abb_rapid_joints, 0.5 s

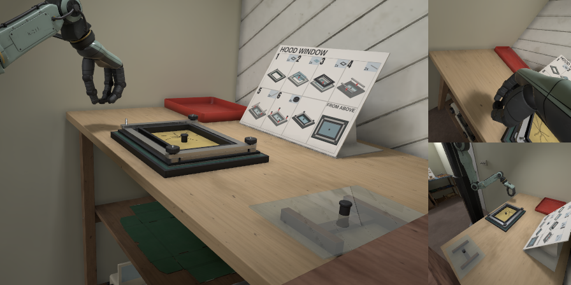R joints -34 0 118 -5 -81 8, 479 264 97, 0 0 -100, 91 42 0, 21, tips 19 34 149, 28 74 150, 5 74 150, -16 67 146. Torso joints 716. Base. Camera 216 -880 283, 47 84 -26, 88 -48 5
MoveAbsJ [-33.5,-0.5,117.9,-5.5,-81.0,7.8], vmax, fine, tool0;
g_MoveTo 20.5;
Set_thumb [19.1,34.3,148.6];
Set_index [28.0,73.6,150.3];
Set_middle [5.0,74.2,149.5];
Set_ring [-16.1,67.4,145.6];
Set_torso [716.4];
Set_base [0.0,0.0,0.0];

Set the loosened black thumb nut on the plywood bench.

MoveAbsJ [-40.3,-1.4,107.4,-12.8,-71.2,20.8], vmax, fine, tool0;
g_MoveTo 5.7;
Set_thumb [20.3,42.2,146.8];
Set_index [27.4,67.0,148.6];
Set_middle [5.1,72.7,149.2];
Set_base [-0.1,0.0,0.0];
